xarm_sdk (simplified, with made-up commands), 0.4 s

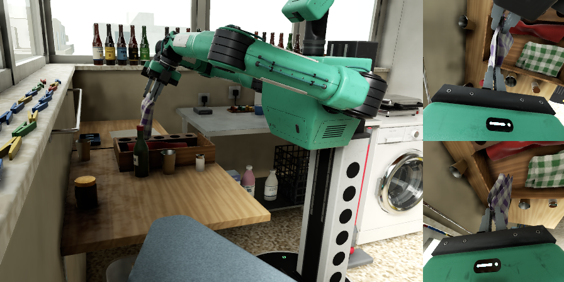R 550 -340 255, 46 34 -82, -89 22 -40, 9. L 551 -248 261, 38 -16 -91, -92 5 -40, 3. Camera 828 925 450, -38 -88 -28, -92 39 3
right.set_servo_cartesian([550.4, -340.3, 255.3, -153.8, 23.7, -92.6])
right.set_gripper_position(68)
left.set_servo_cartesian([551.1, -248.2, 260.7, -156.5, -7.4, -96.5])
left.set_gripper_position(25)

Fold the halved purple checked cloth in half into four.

right.set_servo_cartesian([638.2, -349.5, 252.7, -148.8, 23.7, -90.7])
right.set_gripper_position(9)
left.set_servo_cartesian([640.8, -257.1, 257.6, -151.8, -7.4, -97.1])
left.set_gripper_position(0)
